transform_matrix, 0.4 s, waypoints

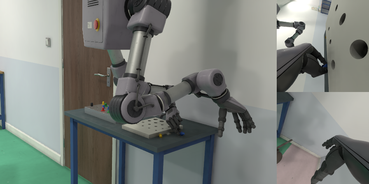R 335 -329 158, 1 -19 -98, 100 8 -1, 96, tips 15 -12 123, 26 105 124, 5 106 125, -16 106 122, -40 102 103. L 422 121 11, 28 -65 -71, 78 59 -22, 1, tips 14 -34 125, 21 -56 127, 5 -44 74, -11 -40 66, -27 -38 59. Base. Camera -479 -1144 500, 45 87 -18, 89 -46 3
right matrix: -0.084 0.996 0.008 0.335 0.979 0.084 -0.188 -0.329 -0.188 -0.008 -0.982 0.158; gripper: 0.096; thumb: 0.015 -0.012 0.123; index: 0.026 0.105 0.124; middle: 0.005 0.106 0.125; ring: -0.016 0.106 0.122; little: -0.040 0.102 0.103
left matrix: -0.560 0.778 0.285 0.422 0.487 0.587 -0.647 0.121 -0.671 -0.223 -0.707 0.011; gripper: 0.001; thumb: 0.014 -0.034 0.125; index: 0.021 -0.056 0.127; middle: 0.005 -0.044 0.074; ring: -0.011 -0.040 0.066; little: -0.027 -0.038 0.059
base: 0.000 0.000 0.000

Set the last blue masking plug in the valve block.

right matrix: -0.073 0.997 0.004 0.335 0.979 0.072 -0.192 -0.329 -0.192 -0.010 -0.981 0.159
left matrix: -0.565 0.773 0.288 0.422 0.481 0.592 -0.647 0.121 -0.671 -0.227 -0.706 0.021; gripper: 0.000; thumb: 0.016 -0.041 0.123; index: 0.021 -0.051 0.124; middle: 0.005 -0.044 0.069; ring: -0.011 -0.040 0.061; little: -0.027 -0.038 0.056
